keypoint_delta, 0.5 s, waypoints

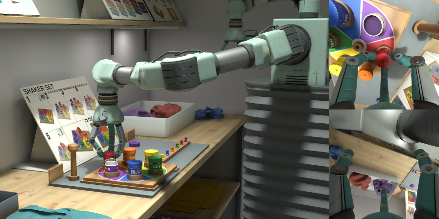R 303 141 2093, 0 100 0, -50 0 -87, 142, tips 0 -82 147, 71 41 147, -71 41 147. L -169 371 1439, 0 100 0, -90 0 -44, 35, tips 0 25 146, 23 -14 146, -21 -12 146. Base. Camera 447, 0 16 99, 100 0 0

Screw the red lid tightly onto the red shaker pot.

R500500500500500500500500500 L503512499518500550478500446t500480491i475517485m527513485 B500500500
